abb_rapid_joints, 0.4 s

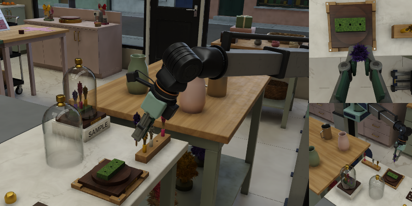R joints 28 96 175 209 -24 -83 61, 790 -502 116, 0 -46 -89, -100 -1 0, 11. Torso joints 638. Base. Camera 1461 -123 490, -84 -42 -35, -46 89 3
MoveAbsJ [28.2,96.1,175.4,209.1,-24.3,-82.8,61.3], vmax, fine, tool0;
g_MoveTo 11.3;
Set_torso [638.3];
Set_base [0.0,0.0,0.0];

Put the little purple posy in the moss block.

MoveAbsJ [29.5,92.4,210.0,243.0,-24.2,-78.9,61.7], vmax, fine, tool0;
g_MoveTo 6.7;
Set_base [-0.3,0.0,0.0];
